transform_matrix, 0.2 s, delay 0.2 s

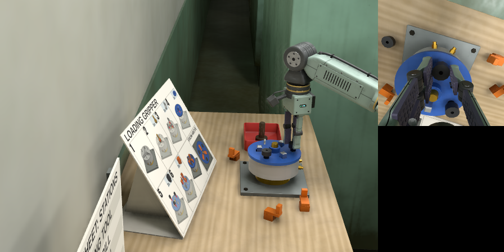R 544 263 993, -1 0 -100, -55 83 0, 26. Base. Camera 290 1679 1656, 34 -85 -40, -93 -38 0
matrix: -0.832 -0.555 -0.010 0.544 -0.555 0.832 -0.003 0.263 0.010 0.003 -1.000 0.993; gripper: 0.026
base: 0.000 0.000 0.000

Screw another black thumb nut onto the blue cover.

matrix: -0.999 0.034 -0.008 0.546 0.034 0.999 0.003 0.264 0.008 0.003 -1.000 0.992; gripper: 0.017
